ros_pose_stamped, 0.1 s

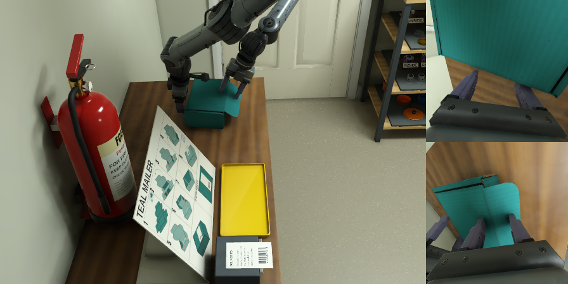R 346 -58 75, 42 11 -90, -90 -3 -43, 53. L 517 -8 63, 12 -34 -93, -3 94 -34, 80. Base. Camera 99 1301 1025, 18 -74 -65, -98 -18 -7
right_pose: {position: {x: 0.3461, y: -0.0576, z: 0.0746}, orientation: {x: -0.706, y: 0.672, z: -0.119, w: 0.189}}
right_gripper: {position: 0.0525}
left_pose: {position: {x: 0.5165, y: -0.0078, z: 0.0632}, orientation: {x: -0.026, y: 0.983, z: -0.172, w: 0.058}}
left_gripper: {position: 0.0801}
base: {forward: 0.0000, left: 0.0000, turn_left: 0.000}

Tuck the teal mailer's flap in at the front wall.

right_pose: {position: {x: 0.3371, y: -0.0576, z: 0.0752}, orientation: {x: -0.715, y: 0.678, z: -0.078, w: 0.147}}
right_gripper: {position: 0.0885}
left_pose: {position: {x: 0.5113, y: -0.0107, z: 0.0562}, orientation: {x: -0.025, y: 0.983, z: -0.173, w: 0.058}}
base: {forward: 0.0000, left: 0.0001, turn_left: 0.000}
